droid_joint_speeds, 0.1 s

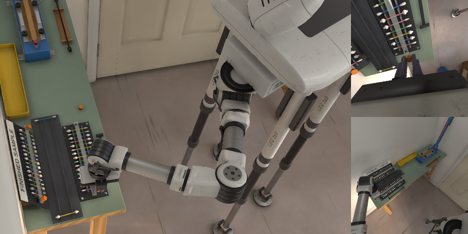R joints -49 101 89 104 79 88 60, 735 -30 867, 0 0 -100, -91 42 -1, 14. Torso joints 548. Camera 1195 551 2441, -44 -34 -83, -77 62 15

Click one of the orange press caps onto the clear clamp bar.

[0.02, -0.01, 0.02, -0.03, 0.01, -0.01, 0.01, 1.00, -0.001]
